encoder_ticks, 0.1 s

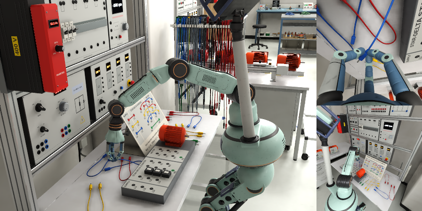R joints -37 52 63 2 49 -95, 499 435 85, 3 19 -98, -64 76 13, 4, tips 0 -20 146, 5 0 146, -5 2 147. Torso joints 219. Base. Camera -196 1634 881, 33 -87 -36, -94 -34 -3
1630,2637,2766,2075,2608,965,4,0,-20,146,5,0,146,-5,2,147,219,0,0,2048

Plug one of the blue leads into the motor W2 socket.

1650,2570,2874,2168,2515,1052,16,0,-4,138,-19,-11,129,19,-11,128,219,0,0,2048
